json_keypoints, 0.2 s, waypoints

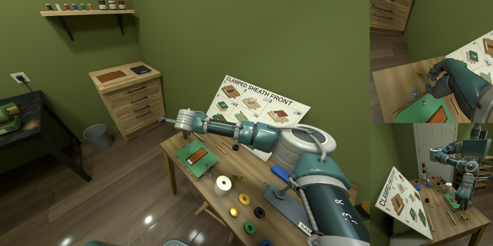R 552 175 848, -1 0 -100, 99 14 -1, 16, tips 16 31 123, 23 62 125, 6 62 124, -10 41 65, -21 39 59. Base. Camera 132 29 1352, 68 26 -68, 35 -94 0
{"arm": {"points": [552.4, 174.6, 967.8, 533.9, 172.4, 847.9, 569.3, 177.5, 847.7], "thumb": [15.7, 31.5, 122.8], "index": [23.4, 62.3, 124.5], "middle": [5.9, 62.0, 124.0], "ring": [-10.2, 40.5, 65.3], "little": [-21.2, 39.0, 58.7]}, "base": [0.0, 0.0, 0.000]}

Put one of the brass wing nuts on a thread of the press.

{"arm": {"points": [570.7, 195.4, 964.2, 552.1, 193.3, 844.2, 589.3, 198.3, 844.2], "thumb": [14.7, 27.5, 124.8], "index": [23.4, 65.3, 125.5], "middle": [5.9, 66.0, 125.0], "ring": [-10.2, 40.6, 66.3], "little": [-21.2, 39.0, 59.7]}, "base": [0.1, 0.0, -0.001]}
